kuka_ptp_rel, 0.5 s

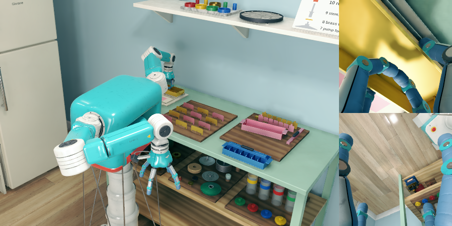R joints 86 82 -61 116 109 -98 -34, 390 -315 207, 0 0 -100, 0 100 0, 126, tips 0 -73 123, 72 0 123, 0 72 123, -72 0 123. L joints 96 146 -145 49 -53 69 -12, -164 802 35, -2 -1 -100, 19 98 -2, 77, tips 0 46 123, 5 0 112, 0 -44 123, -5 0 112. Torso joints 398. Base. Camera 909 -1270 1006, -41 80 -44, 89 46 2

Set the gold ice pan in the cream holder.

R: PTP_REL {A1 0.14, A2 0.08, A3 0.09, A4 0.03, A5 0.15, A6 -0.12, A7 0.04}
L: PTP_REL {A1 0.15, A2 0.05, A3 -1.29, A4 -0.90, A5 2.45, A6 -0.35, A7 -1.85}
L: GRIP(62.5)
SET_torso({t1 -1.1})
